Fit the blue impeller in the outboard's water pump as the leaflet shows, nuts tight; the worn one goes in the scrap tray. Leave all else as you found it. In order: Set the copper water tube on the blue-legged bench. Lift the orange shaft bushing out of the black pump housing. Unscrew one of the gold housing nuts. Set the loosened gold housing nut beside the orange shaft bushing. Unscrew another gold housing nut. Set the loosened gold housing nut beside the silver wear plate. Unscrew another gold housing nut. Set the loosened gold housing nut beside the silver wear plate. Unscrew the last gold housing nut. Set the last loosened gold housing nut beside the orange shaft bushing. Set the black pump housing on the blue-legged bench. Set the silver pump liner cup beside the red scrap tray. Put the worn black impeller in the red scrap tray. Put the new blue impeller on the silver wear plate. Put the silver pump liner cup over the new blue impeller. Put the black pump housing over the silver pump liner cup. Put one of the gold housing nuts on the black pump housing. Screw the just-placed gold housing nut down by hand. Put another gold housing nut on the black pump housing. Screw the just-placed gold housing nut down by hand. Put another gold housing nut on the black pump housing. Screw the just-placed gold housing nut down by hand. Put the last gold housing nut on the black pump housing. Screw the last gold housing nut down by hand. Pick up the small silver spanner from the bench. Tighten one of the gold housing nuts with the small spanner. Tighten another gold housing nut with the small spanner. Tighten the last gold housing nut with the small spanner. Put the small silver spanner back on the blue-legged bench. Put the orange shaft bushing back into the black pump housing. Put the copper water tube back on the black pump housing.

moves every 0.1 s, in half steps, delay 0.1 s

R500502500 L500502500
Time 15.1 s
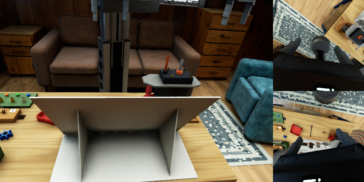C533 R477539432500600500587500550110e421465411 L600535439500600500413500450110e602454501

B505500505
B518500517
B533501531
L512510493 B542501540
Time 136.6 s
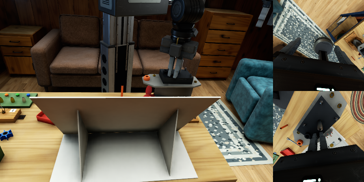C533 R538575393500600500596500473010e486472391 L640535451500600500421500439110e626455511

hold
R500502500500494500500
hold
hold
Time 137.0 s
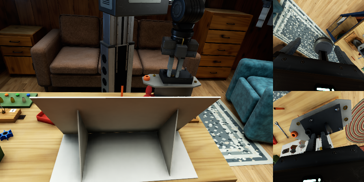C533 R538575393500600500600500497018e486472392 L640535451500600500421500439110e626455511

hold
R500502500500548500500
R500502500500598500500
R498502498500624500500
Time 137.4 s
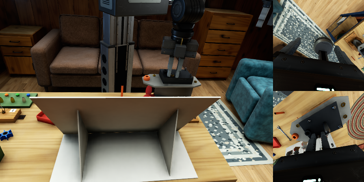C533 R538575393500600500597500478018e486472392 L640535451500600500421500439110e626455511

R498502498500626500500
R500502500500626500500
R500502502500626500500
R500502500498628500500
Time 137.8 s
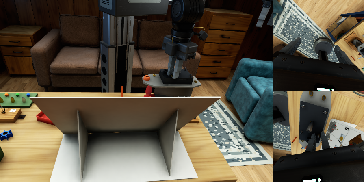C533 R538574393500600500536500407018e483479389 L640535451500600500421500439110e626455511

R498502500500628500500e494512494
R500502500500626500500
R500502500500628500500
R500502500500626500500e498508498
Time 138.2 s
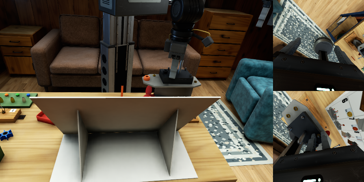C533 R538574393500600500461500408018e482481388 L640535451500600500421500439110e626455511

R500502500500626500500e498496500
R500502500500628500500
R500502502500628500500e500490502
R498504500500628500500
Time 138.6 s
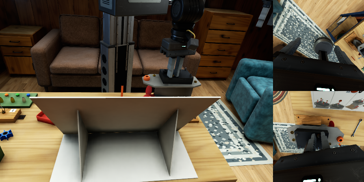C533 R538575393500600500402500481018e481484387 L640535451500600500421500439110e626455511

R500502500500628500500e504490504
R498502500500628502500e502492502
R500500500500626500500
R500502500500628500500e500492502
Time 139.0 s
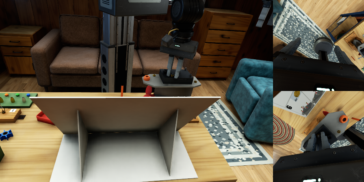C533 R538574393500600500422500563018e482483387 L640535451500600500421500439110e626455511

R500504500500628500500
R500500500500626500500e500492502
R500502502500626500500e498492500
R500502500500626500500
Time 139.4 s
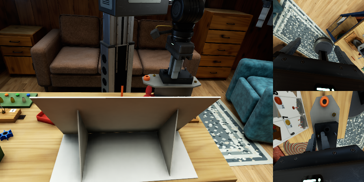C533 R538574393500600500498500600018e482483387 L640535451500600500421500439110e626455511

R500502500500620500483e500490502
R500502500500580500500
R500500500500534500500
hold
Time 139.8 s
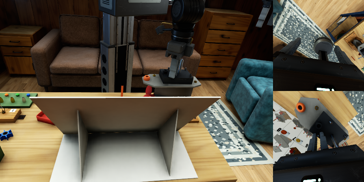C533 R538574393500600500552500585010e482483387 L640535451500600500421500439110e626455511

R498502500500492500500
R498502500500452500500e500482504
R498502500500406500500
R498502500500380500500e505472508
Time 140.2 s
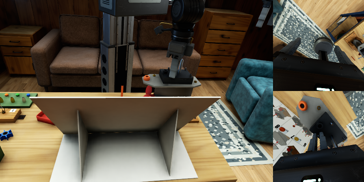C533 R538574393500600500534500594010e482482388 L640535451500600500421500439110e626455511

R498502500500374500500
R498502500500374500500e509468511
R500502500500374500500
R500502500500374500500
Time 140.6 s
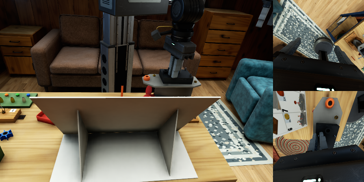C533 R538574393500600500442500581010e484476390 L640535451500600500421500439110e626455511

R500502500498372500500e507484508
R500502498498372500500
R500502498500374500500e500494502
R500502498500374500500
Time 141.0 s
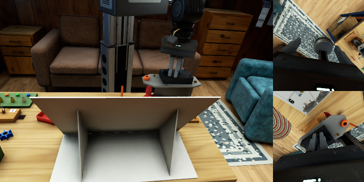C533 R538574393500600500402500518010e485474390 L640535451500600500421500439110e626455511

R500502498500372500500e498496500
R500502498500372500500e498496500
R500502498500372498500
R502502498500372498500e496500498
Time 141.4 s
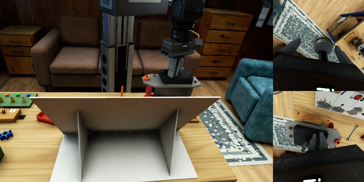C533 R538574393499600500422500437010e485474390 L640535451500600500421500439110e626455511

R502502500500372498500
R502502500500374500500e498498500
R502502500500372500500
R502502500500372500500e498496500
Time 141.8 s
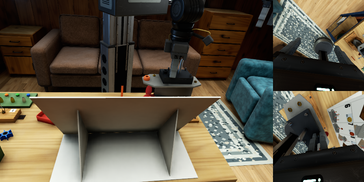C533 R537574393500600500499500400010e485474390 L640535451500600500421500439110e626455511

R502502500500372500500
R502502500500374498500e496494500
R502502500502372500500e496496500
R502502502502372500500
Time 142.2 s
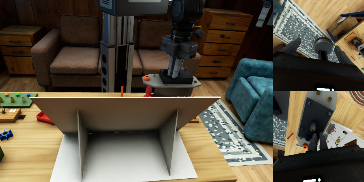C533 R538574393500600500583500444010e485474391 L640535451500600500421500439110e626455511

R502502502500382500510
R500502502500422498508
R500502502500466500500
hold
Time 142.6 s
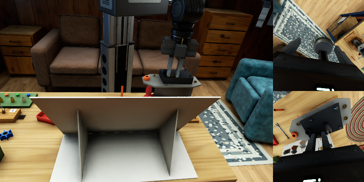C533 R538574393500600500600500497020e485472391 L640535451500600500421500439110e626455511

R500502498500508500500
R500502498500550500500
R500502500500594500500
R500502502500620500500
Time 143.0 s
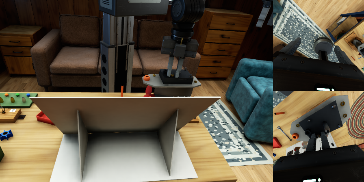C533 R538574393500600500594500467018e485474391 L640535451500600500421500439110e626455511

R500504500500626500500
R500502500500628500500
R500502500500628500500e491514493
R500502500500626500500
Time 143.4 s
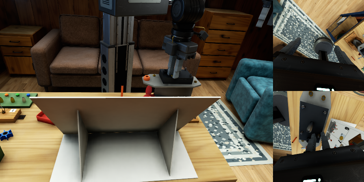C533 R538574393500600500545500411018e483478389 L640535451500600500421500439110e626455511

R500502502500626500500
R500502500500628500500
R500502500500628500500
R500502500500628500500e498496500
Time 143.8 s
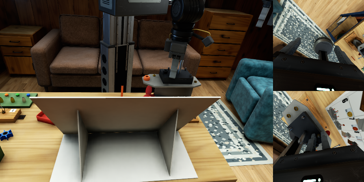C533 R538574393500600500451500413018e481483387 L640535451500600500421500439110e626455511

R498504500500628500500
R500502500500626500500e502494502
R498502500500628502500e502494502
R500500500500628502500e502494502
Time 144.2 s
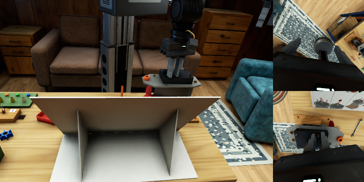C533 R538574393500600500402500481018e482483387 L640535451500600500421500439110e626455511

R500502500500626500500e502488504
R500504500500626500500
R500502500500628500500e498494500
R500502502500626500500e502494502
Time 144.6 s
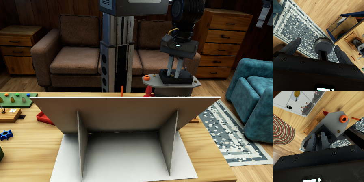C533 R538574393500600500422500563018e482483387 L640535451500600500421500439110e626455511

R500502500500626500500
R500502502500626500500e500492502
R498502500500628500500e500490502
R500500500500628500500
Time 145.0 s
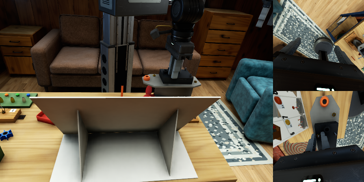C533 R538574393500600500498500600018e482482387 L640535451500600500421500439110e626455511

R498502500500620500483e500492502
R500502500500578500500
R500502500500534500500
R500502500
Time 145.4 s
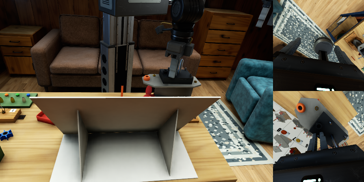C533 R538574393500600500552500585010e482482387 L640535451500600500421500439110e626455511

hold
hold
R500502500500450500500
R500502500500402500500e507476508
R500502500500376500500
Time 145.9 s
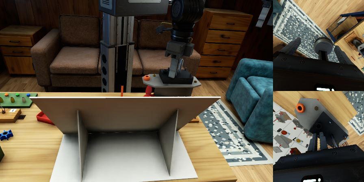C533 R538574393500600500534500594010e482481388 L640535451500600500421500439110e626455511

R500502500500374500500
R500502500500374500500e509468511
R500502500500372500500
R500502500500372500500
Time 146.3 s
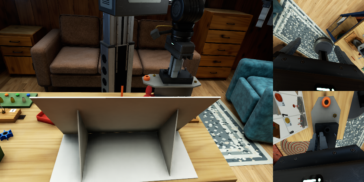C533 R538574393500600500451500587010e484476390 L640535451500600500421500439110e626455511

R500502500498374500500
R500502500500374500500e504488506
R500502500500372500500
R500502500500374500500e496500498
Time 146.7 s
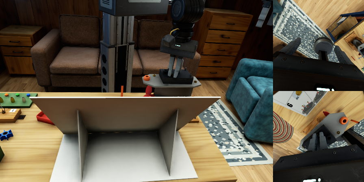C533 R538574393500600500402500518010e485474391 L640535451500600500421500439110e626455511

R500502500500374500500
R500502500500374500500e496500498
R500502500500372500500
R500502500500372498500e494498498
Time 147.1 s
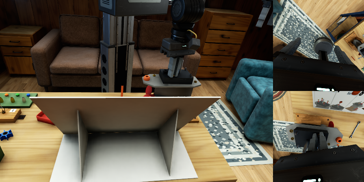C533 R538574393500600500423499436010e485474391 L640535451500600500421500439110e626455511

R500502500500374500500
R500502500502374500500e496498498
R500502500502374500500
R500502500500374500500e496494500
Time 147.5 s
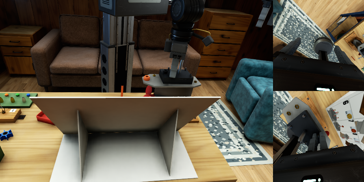C533 R538574393500600500489500401010e485474391 L640535451500600500421500439110e626455511

R500502500500372500500e498498500
R500502500500372500500e496500498
R500502500500374500500e496498498
R500502500500374500500
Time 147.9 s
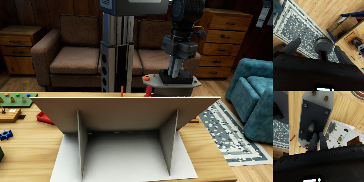C533 R538574393500600500576500435010e485474390 L640535451500600500421500439110e626455511

R500502500500382500510
R500502500500422500508
R500502500500466500500
R500502500
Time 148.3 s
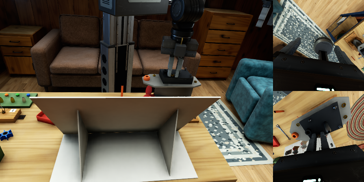C533 R538574393500600500600500496020e485472391 L640535451500600500421500439110e626455511

R500502500500508500500
R500502500500550500500
R500502500500594500500
R500502500500620500500
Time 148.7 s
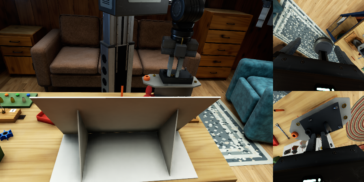C533 R538574393500600500597500477018e485474390 L640535451500600500421500439110e626455511

R500502500500628500500
R500502500500626500500e491516493
R500502500500628500500
R500502502500628500500
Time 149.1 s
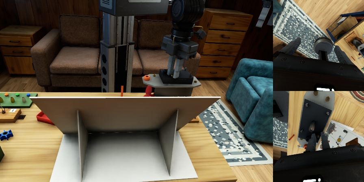C533 R538574393500600500546500411018e483479389 L640535451500600500421500439110e626455511

R500502502500628500500
R500502500500628500500e492510495
R498502500500628500500
R500502500500628500500e498496500
